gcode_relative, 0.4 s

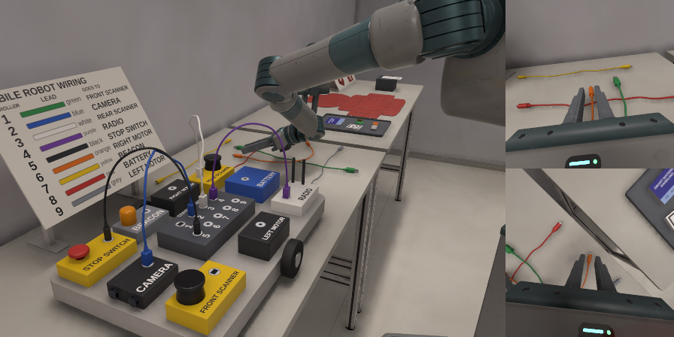R 745 -156 97, 15 -9 -99, -52 -86 0, 25. L 775 125 40, 81 43 -41, 47 -88 0, 25. Base. Camera -289 996 542, 70 -59 -39, -64 -76 0

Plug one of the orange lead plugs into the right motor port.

T2 G91 G1 X17.2 Y8.7 Z-17.3
